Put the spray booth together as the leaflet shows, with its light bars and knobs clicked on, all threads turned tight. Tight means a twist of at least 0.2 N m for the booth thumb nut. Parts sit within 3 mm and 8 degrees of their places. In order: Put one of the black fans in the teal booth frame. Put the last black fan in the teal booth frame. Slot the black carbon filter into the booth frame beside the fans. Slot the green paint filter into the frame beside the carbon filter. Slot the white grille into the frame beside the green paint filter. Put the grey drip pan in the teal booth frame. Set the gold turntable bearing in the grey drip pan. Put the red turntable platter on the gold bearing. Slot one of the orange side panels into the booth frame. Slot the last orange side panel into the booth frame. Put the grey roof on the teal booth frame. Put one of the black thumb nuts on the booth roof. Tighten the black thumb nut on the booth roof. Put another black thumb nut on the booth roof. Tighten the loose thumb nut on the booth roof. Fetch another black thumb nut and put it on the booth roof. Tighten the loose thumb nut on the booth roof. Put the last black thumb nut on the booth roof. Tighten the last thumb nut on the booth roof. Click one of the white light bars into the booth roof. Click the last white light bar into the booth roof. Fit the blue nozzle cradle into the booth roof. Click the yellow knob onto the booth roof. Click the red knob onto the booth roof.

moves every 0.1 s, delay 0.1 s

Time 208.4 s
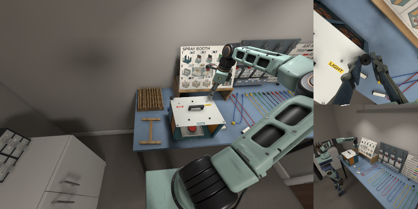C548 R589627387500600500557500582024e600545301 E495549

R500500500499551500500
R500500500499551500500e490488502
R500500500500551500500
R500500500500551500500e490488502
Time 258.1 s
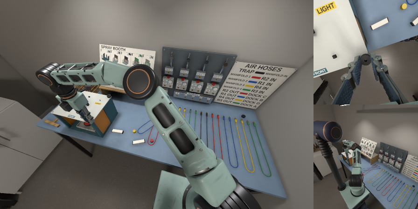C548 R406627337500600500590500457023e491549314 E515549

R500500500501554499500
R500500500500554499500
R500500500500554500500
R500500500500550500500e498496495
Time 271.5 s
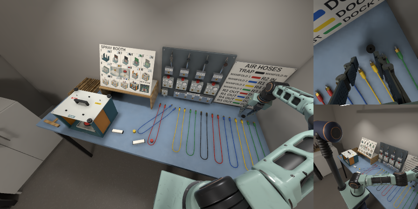C548 R663662377510597520586501450041e619567286 E515549

hold
hold
hold
hold
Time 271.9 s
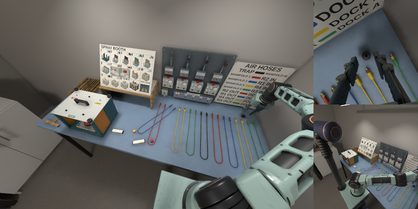C548 R666663378512597521586500450041e619571288 E515549

R501510501
R501520502
R500524502
R500520500e502514501
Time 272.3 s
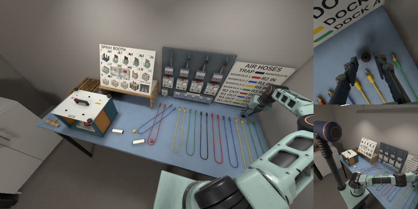C548 R666669378512597521586500450041e619573289 E515549

R500511499
hold
hold
hold
R500500500500500500460
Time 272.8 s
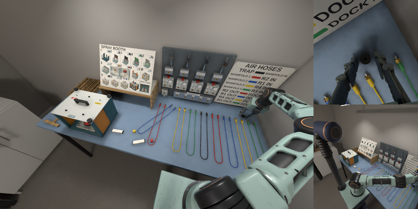C548 R667673378512597521586500449041e620577289 E515549

hold
hold
hold
hold
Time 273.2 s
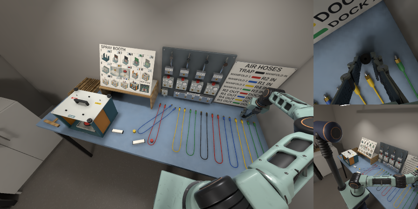C548 R666673378512597521586500449024e620577289 E515549

hold
R497497500500498500500
R486482497500491500500
R473466494500483500500
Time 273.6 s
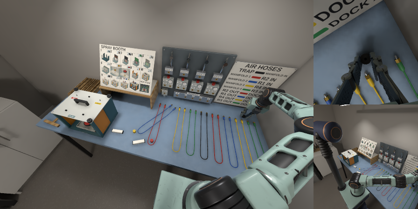C548 R666672378512597521587500451023e620576289 E515549

R462462491500476500500
R456466490499472501500e503473473
R454469489499471502500e502479475
R453469489499470502500e501482478
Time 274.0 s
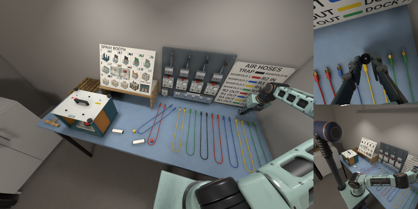C548 R651658375506597524598499481023e621562278 E515549

R453470489499470501500e500484481
R453470490500470501500e499486484
R453470490500470501500e498488486
R453470489499470501500e498490490
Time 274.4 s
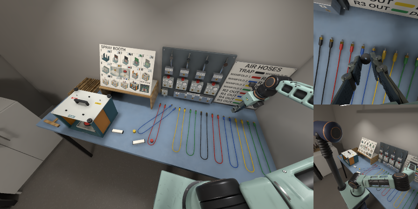C548 R630644370495597524597499526023e621554269 E515549

R452469489499470501500
R453469489499470501500
R453470489499469501500
R453470489499469501500e497495501
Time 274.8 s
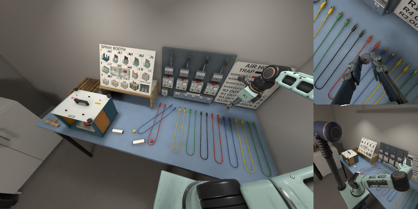C548 R610631365485597519576499565023e619548265 E515549

R453470489499470501500e497496503
R453469489499470501500e496496507
R453469489499470501500
R456471490499472501500
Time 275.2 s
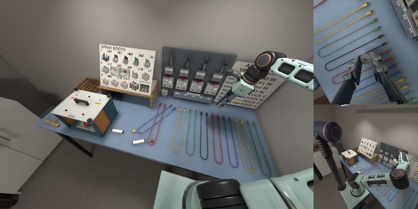C548 R590618360479597510540499592023e617545266 E515549

R473482494500482501500
R490494498
hold
hold
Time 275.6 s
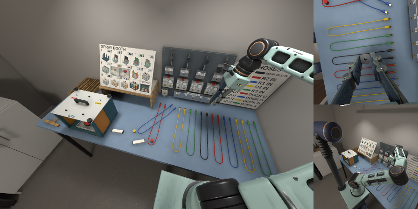C548 R578610357477597504514499599023e616543269 E515549

hold
B500501500
B500503500
B499506500
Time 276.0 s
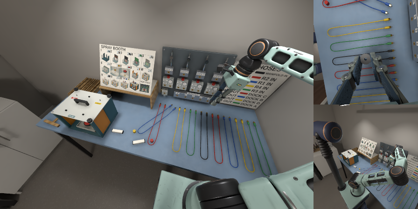C548 R578610357476597504514500599023e616543269 E515549

B499508500
B498511500
B498513500
B498515500
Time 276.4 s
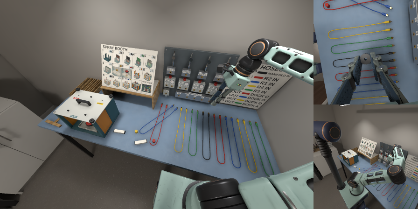C548 R578610357476597504514500599023e616543269 E515549

B498517500
B498519500
B497521500
B497523500
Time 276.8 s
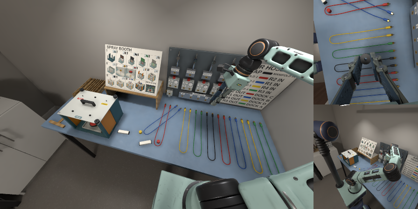C548 R578610357476597504514500599023e617543269 E515549

B497525500
B497527500
B496528500
B496530500
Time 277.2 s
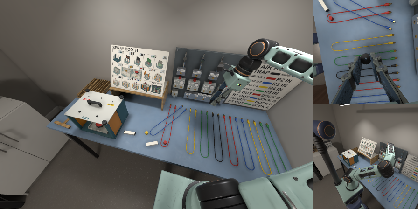C548 R578610357476597504514500599023e617543269 E515549

B496531500
B496533500
B495534500
B495536500
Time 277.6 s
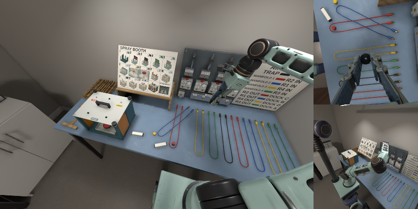C548 R578610357476597504514500599023e617543269 E515549

B495537500
B496537500
B495537500
B495539500
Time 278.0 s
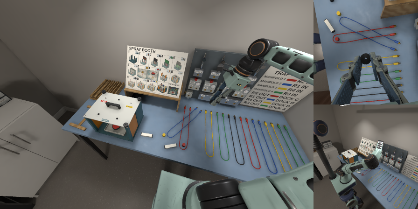C548 R578610357476597504514500599023e618543269 E515549

B495539500
B495540500
B495540500
B495540500
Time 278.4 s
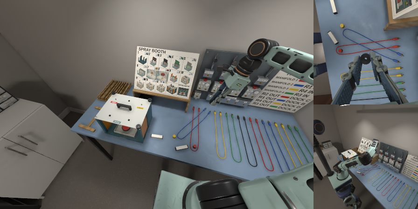C548 R578610357476597504514500599023e618543269 E515549

B495540500
B495540500
B495539500
B495538500
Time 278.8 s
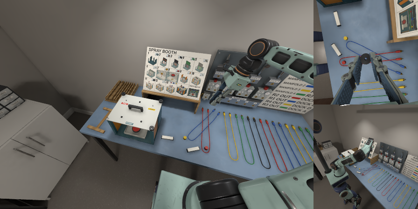C548 R578610357476597504514500599023e618543269 E515549

B495538500
B495538500
B495538500
B495536500
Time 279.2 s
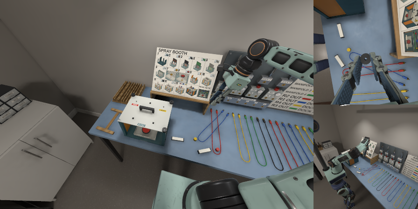C548 R578610357476597504514500599023e618543269 E515549

B495535500
B495533500
B496532500
B496531500
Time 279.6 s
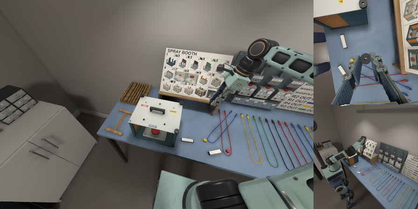C548 R578610357477597504514500599023e617543269 E515549

B496530500
B497527500
B497526500
B497524500
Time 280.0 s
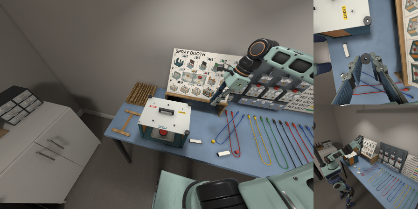C548 R578610357477597504514500599023e617543269 E515549

B497522500
B497520500
B498518500
B498516500
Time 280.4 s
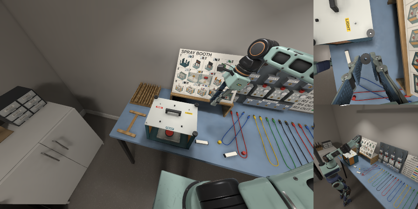C548 R578610357477597504514500599023e617543269 E515549

B498513500
B498511500
B499509500
B499507500
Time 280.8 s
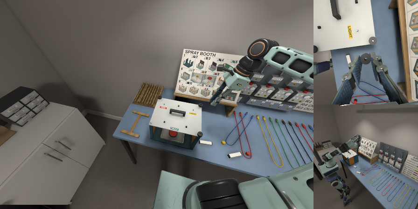C548 R578610357477597504514500599023e616543269 E515549

B500504500
hold
hold
hold
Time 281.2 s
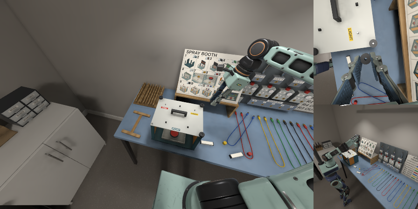C548 R578610357477597504514500599023e616543269 E515549

hold
hold
R477501498500486500500
R453501497500473500500
R443501497500468499500e491505534
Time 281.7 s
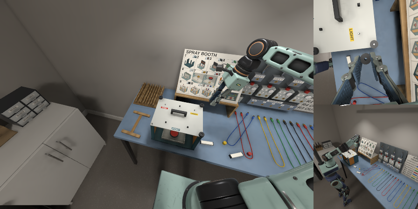C548 R574610357476597502506499600023e615544271 E515549

R443501496500467500500e489508537
R445501494500467501500e486507538
R445501493499468501500e483506538
R446501492499467501500e479506539
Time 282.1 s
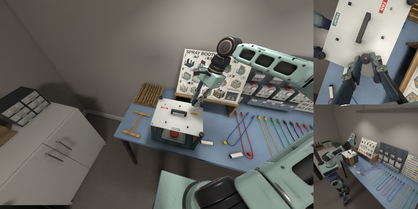C548 R549611355479597490457500590023e610546286 E515549

R446501491500466501500e475507540
R446501488500465501500e472507539
R447501486500465500500e468506538
R448501484500464500500e465506536
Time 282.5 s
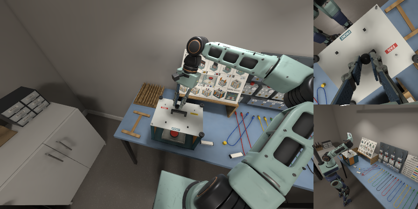C548 R525611350486597480418500557023e599548304 E515549

R449501481500463501500e462505533
R450502477500462501500e459505531
R454503475500464501500e460506527
R467511480500473501500e470508520
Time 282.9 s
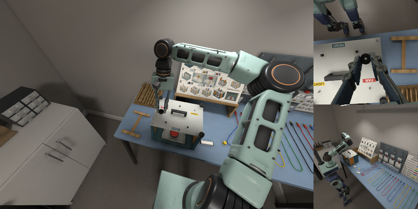C548 R503612342500597476400500503023e582550319 E515549

R481519486500483501500e483510513
R492514494500493501500e493509507
R498505498e498504502
hold
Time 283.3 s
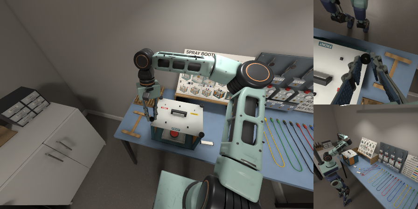C548 R492618335506597477403500474023e572554325 E515549

R501500500500500500500
hold
hold
R501507500
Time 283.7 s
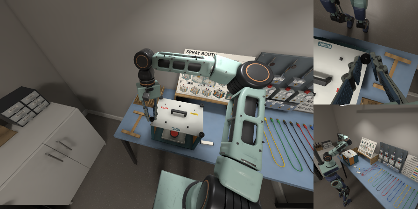C548 R493618335506597477403500474023e573554325 E515549

R501513499
R501512499
R500508499
R500506499
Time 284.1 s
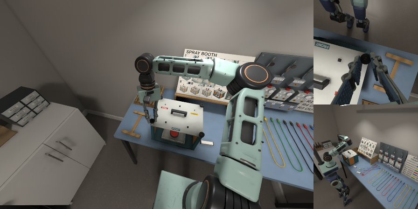C548 R493622335506597477403500474023e573555326 E515549

R500506500
R500506501
R500505500
R500503500
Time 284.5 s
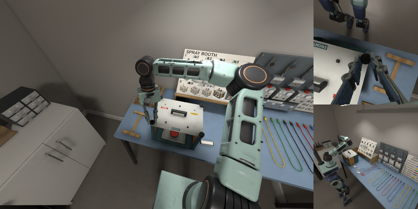C548 R493625335506597477403500474023e573557326 E515549

hold
hold
R501500501500500500514
hold
hold
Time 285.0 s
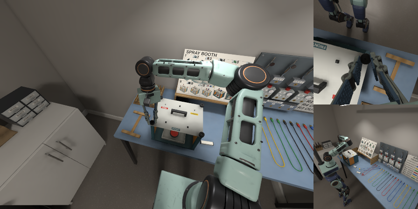C548 R493625335506597477403500474024e573557326 E515549

hold
R499501499504500501500
R500501497510500502500
R501501496514500503500
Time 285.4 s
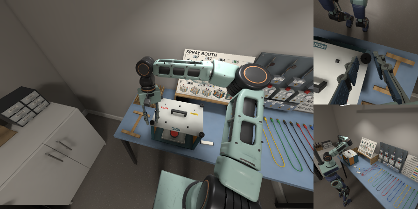C549 R493625335505598479403500474037e574556326 E515549

R500501496515500504500e516490488
R500501498511496504500
R500501499505490502500
R500500500501489500500
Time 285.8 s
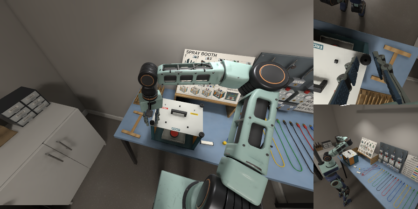C548 R493626334500600499404500472037e580552321 E515549

R499500500500494500500
R500500500
hold
hold
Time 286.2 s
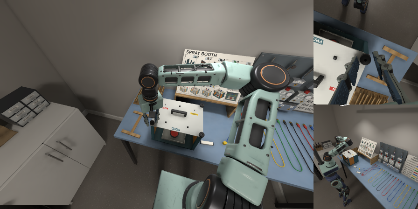C548 R493626334500600500407500463037e580553321 E515549

R500500500500500500476
R500500500500505500500
R500500500500523500500
R500500500500542500500e498485493
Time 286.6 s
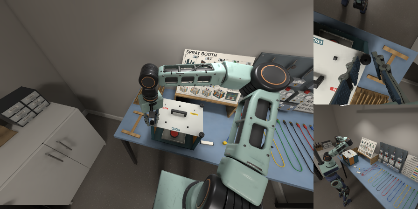C548 R493626334500600500406500466027e580553321 E515549

R500500500500551500500
R500500500500553500500
R500500500500553500500e494477488
R500500500500554500500
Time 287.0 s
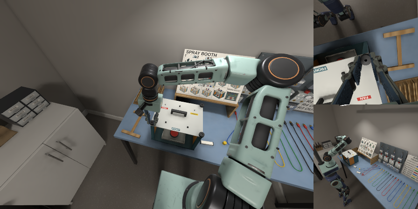C548 R493626334500600500406500535023e579544317 E515549

R500500500500553500500e491476487
R500500500500554500500
R500500500500554500500e488476485
R500500500500554499500
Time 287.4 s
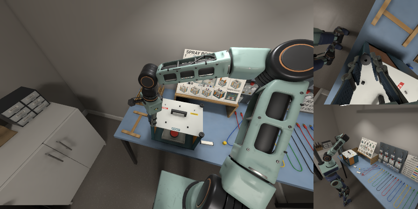C548 R493626334500600500461500592023e575533311 E515549

R500500500500554499500e485476483
R500500500500554499500
R500500500500554499500e482478483
R500500499500553499500
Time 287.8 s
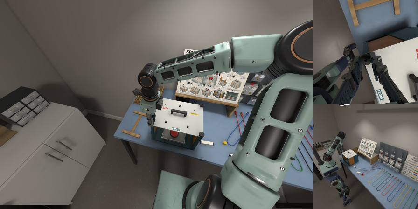C548 R493626334500600500541500591023e569522303 E515549

R500500499500553500500
R500501499500554499500e479481482
R500501499500553499500
R500501499500553500500
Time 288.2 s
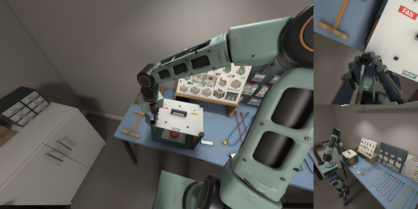C548 R493626334500600500595500532023e560513295 E515549

R500501499500553499500e480488486
R500501499500554499500
R500501499500553500500
R500501499500553500500
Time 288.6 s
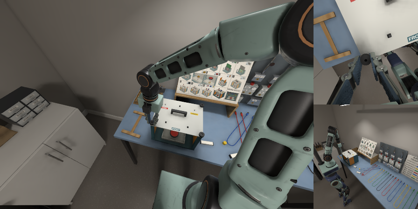C548 R493626334500600500588500453023e551508288 E515549

R500501499500553499500e486495492
R500501499500553499500
R500501499500553500500
R500501499500554500500
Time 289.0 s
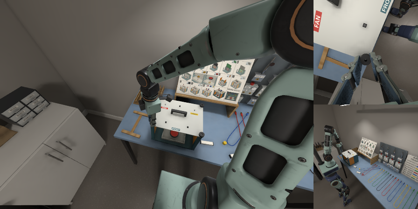C548 R493626334500600500527500404023e544505283 E515549

R500501499499553500500
R500501499499550500500e493499497
R500501499500531500500
hold
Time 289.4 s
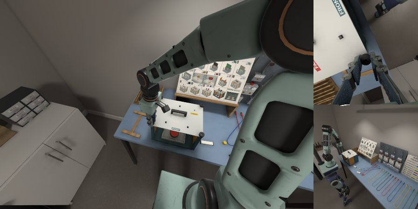C548 R493626334500600500450500413023e539503280 E515549

hold
hold
R500501500499499500512
R500501500499495500500
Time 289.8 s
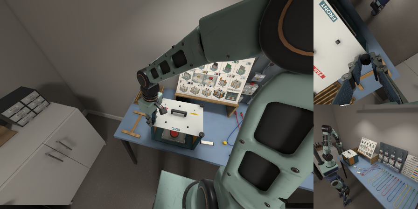C548 R493626334500600500442500419023e539503280 E515549

R500501500500476500500
R500500500500457500500
R500500500500448500500e511503507
R500500500500447500500
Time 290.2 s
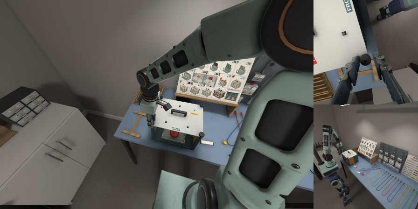C548 R493626334500600500482500402035e540504281 E515549

R501500500500447500500
R500500500500447501500e515505510
R499500501500446501500
R500500501500446500500
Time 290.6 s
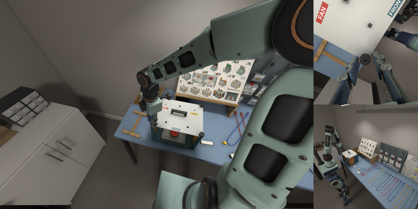C548 R493626334500600500560500420035e546506285 E515549

R500500500500447500500e518509514
R500500500499447500500
R501500501499446500500
R499500500500446500500e521515517
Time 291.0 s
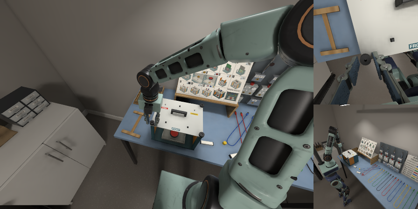C548 R493626334500600500599500488035e554509290 E515549

R500500500500446500500
R501500500500447500500
R500501500500447500500e521520519
R499501500500446500500
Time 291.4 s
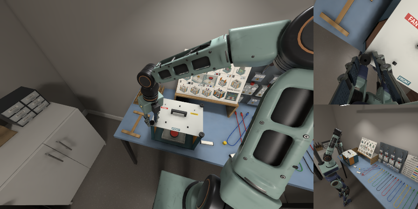C548 R493626334500600500576500565035e563516298 E515549

R500500501500446500500
R500500500499447500500e517524519
R500500499499447500500
R500501500500447500500e514525517
